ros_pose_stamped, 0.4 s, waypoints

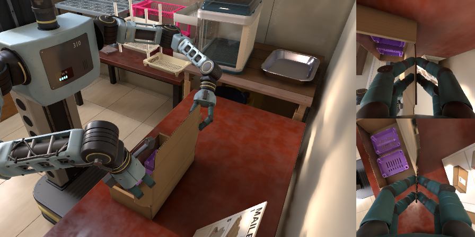R 564 -210 808, 8 38 -92, 94 -32 -5, 0, tips 18 -4 131, 19 9 130, -19 8 130, -19 -5 130. L 565 138 760, 19 -75 -63, 96 27 -4, 0, tips 19 6 130, 19 -7 130, -19 -8 131, -19 5 131. Base. Camera 845 -535 1352, -38 69 -61, 87 50 2
right_pose: {position: {x: 0.5636, y: -0.2097, z: 0.8081}, orientation: {x: -0.800, y: -0.566, z: -0.147, w: 0.133}}
right_gripper: {position: 0.0000}
right_thumb: {thumb_x: 0.0185, thumb_y: -0.0037, thumb_z: 0.1306}
right_index: {index_x: 0.0186, index_y: 0.0087, index_z: 0.1303}
right_middle: {middle_x: -0.0186, middle_y: 0.0076, middle_z: 0.1305}
right_ring: {ring_x: -0.0186, ring_y: -0.0049, ring_z: 0.1300}
left_pose: {position: {x: 0.5649, y: 0.1382, z: 0.7605}, orientation: {x: 0.537, y: 0.727, z: -0.273, w: 0.329}}
left_gripper: {position: 0.0000}
left_thumb: {thumb_x: 0.0188, thumb_y: 0.0059, thumb_z: 0.1300}
left_index: {index_x: 0.0186, index_y: -0.0066, index_z: 0.1304}
left_middle: {middle_x: -0.0186, middle_y: -0.0076, middle_z: 0.1308}
left_ring: {ring_x: -0.0186, ring_y: 0.0047, ring_z: 0.1308}
base: {forward: 0.0000, left: 0.0000, turn_left: 0.000}

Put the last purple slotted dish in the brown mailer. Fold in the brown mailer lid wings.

right_pose: {position: {x: 0.5578, y: -0.2048, z: 0.8093}, orientation: {x: -0.877, y: -0.442, z: -0.152, w: 0.111}}
right_thumb: {thumb_x: 0.0184, thumb_y: 0.0198, thumb_z: 0.1153}
right_index: {index_x: 0.0186, index_y: -0.0243, index_z: 0.1070}
right_middle: {middle_x: -0.0186, middle_y: -0.0261, middle_z: 0.1066}
right_ring: {ring_x: -0.0186, ring_y: 0.0259, ring_z: 0.1068}
left_pose: {position: {x: 0.5536, y: 0.1329, z: 0.7615}, orientation: {x: 0.404, y: 0.817, z: -0.213, w: 0.353}}
left_thumb: {thumb_x: 0.0188, thumb_y: -0.0158, thumb_z: 0.1162}
left_index: {index_x: 0.0186, index_y: 0.0256, index_z: 0.1070}
left_middle: {middle_x: -0.0186, middle_y: 0.0266, middle_z: 0.1063}
left_ring: {ring_x: -0.0186, ring_y: -0.0293, ring_z: 0.1051}
